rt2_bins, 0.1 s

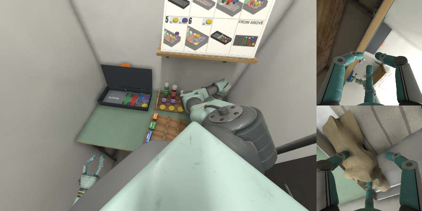R 196 -692 836, 0 0 -100, -37 -93 0, 97, tips 0 -60 148, 45 26 148, -50 29 148. L 439 111 812, 66 -75 0, 66 58 49, 33, tips 0 25 147, 21 -12 147, -22 -12 147. Base. Head -42 52. Camera 80 -51 1539, 46 -41 -79, -67 -74 0

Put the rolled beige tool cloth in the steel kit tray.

0 128 128 128 128 128 128 94 128 128 128 128 128 128 128 128 128 128 128 128 128 128 128 195 128 128 128 128 128 128 128 128 128 128 128 128 128 128
